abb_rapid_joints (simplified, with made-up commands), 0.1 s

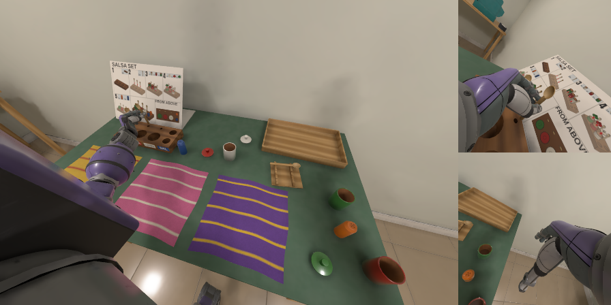R joints 84 75 -42 116 -109 83 -144, 477 -329 312, 0 0 -100, 100 0 0, 96, tips 15 -12 123, 21 106 124, 4 106 125, -13 107 122. L joints 24 37 27 64 -32 -10 147, 490 702 119, 97 14 -19, 14 -99 -1, 5, tips 16 -35 124, 24 -55 125, 6 -55 126, -10 -43 56. Torso joints 472. Base. Head 28 48. Camera 136 37 539, 59 31 -74, 47 -88 0
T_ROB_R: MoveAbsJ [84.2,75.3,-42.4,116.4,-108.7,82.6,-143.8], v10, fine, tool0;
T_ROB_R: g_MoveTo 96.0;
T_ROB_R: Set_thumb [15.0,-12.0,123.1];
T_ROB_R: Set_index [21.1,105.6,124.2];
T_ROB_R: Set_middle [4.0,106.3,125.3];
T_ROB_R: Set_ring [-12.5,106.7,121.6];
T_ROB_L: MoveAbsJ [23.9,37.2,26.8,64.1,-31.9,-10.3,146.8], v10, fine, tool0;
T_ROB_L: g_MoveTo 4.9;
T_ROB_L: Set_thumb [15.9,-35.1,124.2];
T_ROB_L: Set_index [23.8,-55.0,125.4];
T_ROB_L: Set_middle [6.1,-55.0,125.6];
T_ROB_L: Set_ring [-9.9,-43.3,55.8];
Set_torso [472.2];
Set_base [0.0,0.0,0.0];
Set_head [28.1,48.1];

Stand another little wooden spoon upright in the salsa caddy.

T_ROB_L: MoveAbsJ [20.9,41.9,21.4,66.1,-25.3,-15.6,147.2], v300, fine, tool0;
T_ROB_L: g_MoveTo 0.0;
T_ROB_L: Set_thumb [17.3,-46.9,120.3];
T_ROB_L: Set_index [22.3,-48.1,122.7];
T_ROB_L: Set_middle [6.0,-50.2,123.1];
T_ROB_L: Set_ring [-9.9,-43.4,55.8];
